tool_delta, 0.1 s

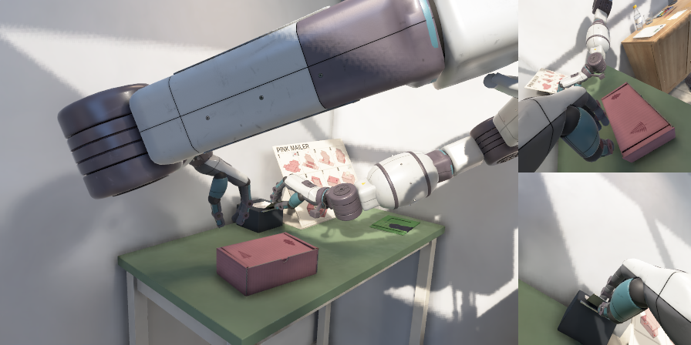R 71 367 1262, -52 65 56, -45 -76 47, 0, tips 22 50 153, 30 68 154, 6 68 154. L -64 325 967, 0 100 0, -83 0 -56, 30, tips 21 -33 153, 30 -83 155, 6 -83 154. Base. Camera 1267, 1 21 98, 100 -3 0

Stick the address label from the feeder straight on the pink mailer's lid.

R502512469500500500500t501504498i500498499m499499500 L501500500500500500499t499500500i500500500m500500500 B500500500
